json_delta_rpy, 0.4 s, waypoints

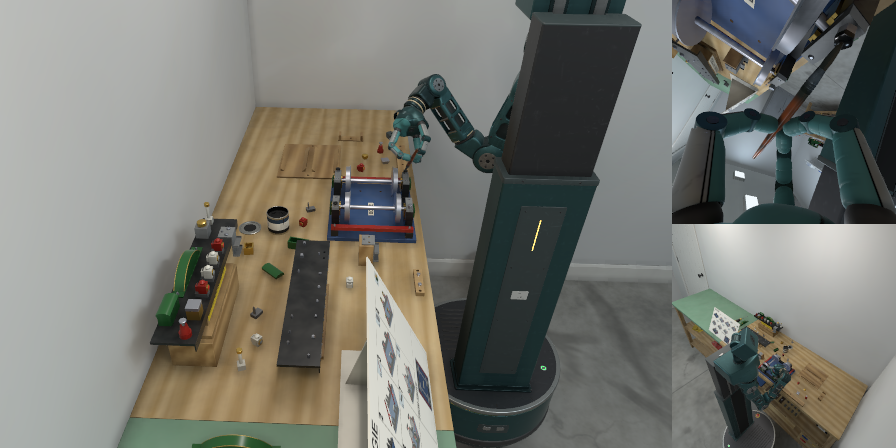R -28 320 157, -81 -7 -58, 10 -99 -2, 5, tips 0 -17 136, 7 4 137, -6 4 137. Base. Camera -1316 496 854, 81 2 -58, 3 -100 1

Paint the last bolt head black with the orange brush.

{"arm": {"position": {"x": -3.7, "y": 2.0, "z": -0.1}, "grip": 0.00, "thumb": {"thumb_x": 0.0, "thumb_y": 5.1, "thumb_z": -2.2}, "index": {"index_x": -4.9, "index_y": -2.9, "index_z": -3.8}, "middle": {"middle_x": 4.0, "middle_y": -6.0, "middle_z": -5.0}}}
